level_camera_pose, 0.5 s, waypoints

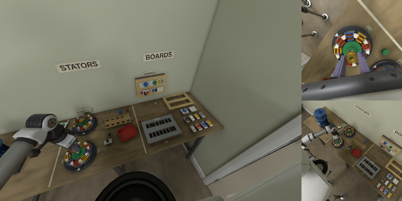R -395 548 228, 0 100 0, -96 0 30, 31. Base. Camera 647, 0 68 73, 100 0 0
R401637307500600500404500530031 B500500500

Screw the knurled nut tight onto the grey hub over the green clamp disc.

R401639307499600500404499529000
